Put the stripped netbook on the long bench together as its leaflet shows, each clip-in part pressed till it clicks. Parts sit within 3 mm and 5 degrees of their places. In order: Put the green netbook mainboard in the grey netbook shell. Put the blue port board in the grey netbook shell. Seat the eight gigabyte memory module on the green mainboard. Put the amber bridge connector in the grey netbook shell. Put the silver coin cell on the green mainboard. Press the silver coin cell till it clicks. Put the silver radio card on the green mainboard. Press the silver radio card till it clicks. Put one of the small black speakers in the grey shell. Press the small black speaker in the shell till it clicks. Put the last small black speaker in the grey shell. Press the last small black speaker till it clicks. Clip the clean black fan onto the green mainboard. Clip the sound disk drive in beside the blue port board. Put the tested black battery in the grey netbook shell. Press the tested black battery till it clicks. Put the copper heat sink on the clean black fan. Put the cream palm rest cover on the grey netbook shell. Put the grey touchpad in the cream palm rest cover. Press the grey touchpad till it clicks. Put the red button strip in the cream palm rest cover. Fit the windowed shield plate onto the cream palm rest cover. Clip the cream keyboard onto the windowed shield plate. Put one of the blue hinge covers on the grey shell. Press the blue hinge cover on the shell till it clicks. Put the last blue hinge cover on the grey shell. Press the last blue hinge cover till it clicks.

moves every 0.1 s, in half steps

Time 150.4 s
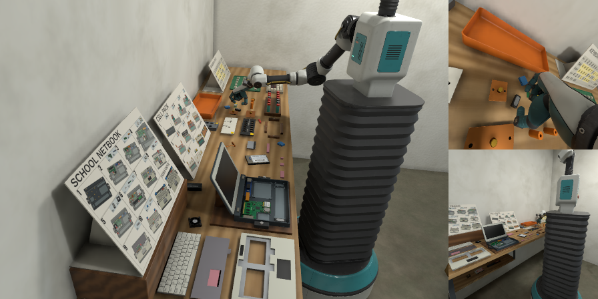C531 R531697716504600497416505553023t516521606i517573607m507544574r490540566l479539560e627637683

R498524494500498500500
R497540493
R498542494
R500532496
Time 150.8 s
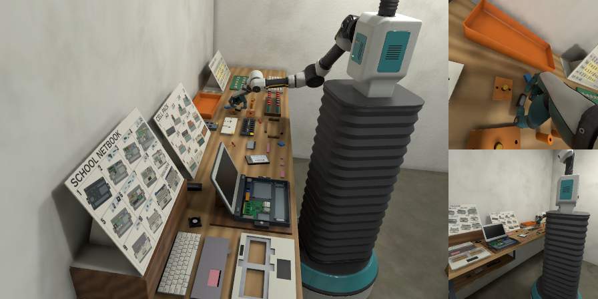C531 R530704715505600497415506553023t516521606i517573607m507544574r490540566l479539560e625638680

hold
hold
R500496500
hold
hold
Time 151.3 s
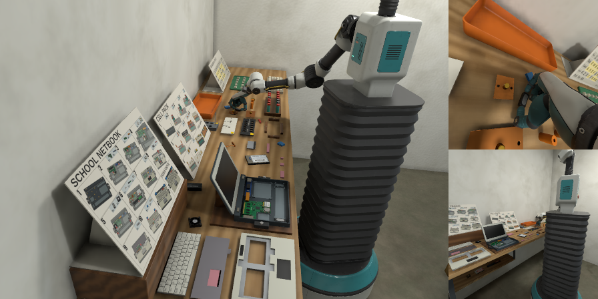C531 R530706715504600497415505553023t516521606i517573607m507544574r490540566l479539560e624639678

R501494497t501505500i501495500
hold
Ri500495500
Rt500498500i499500500
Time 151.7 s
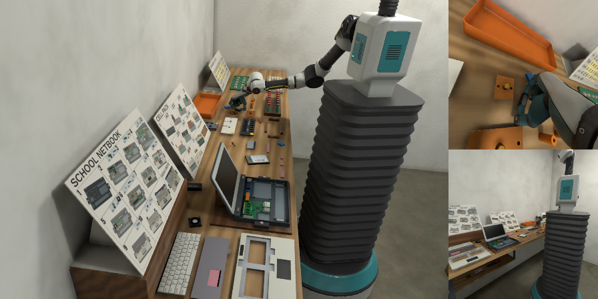C531 R530706715504600497415505553017t517524606i517569608m507544574r490540566l479539560e624639679

Rt499501499i500497499m500500499r500500499l500500499
Rt500504499i501495498m500500497r500500497l500500497
Rt500507498i501493497l501500497
Rm500500497r500500497
